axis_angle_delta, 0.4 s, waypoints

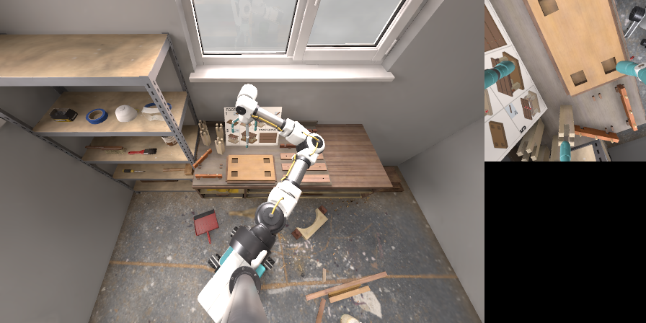R 426 -556 318, 3 1 -100, 23 97 2, 147, tips 0 -80 200, 69 40 200, -69 40 200. Base. Head -50 60. Camera 33 -63 1102, 32 -38 -87, -77 -64 0

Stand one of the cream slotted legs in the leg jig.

position: 6.1 2.0 -3.3; rotation: 0.07 -0.12 -0.99 20.4; gripper: 11.4; thumb: 0.0 1.9 0.0; index: -1.5 -1.0 0.0; middle: 1.5 -1.0 0.0
base: 0.0 0.0 0.0
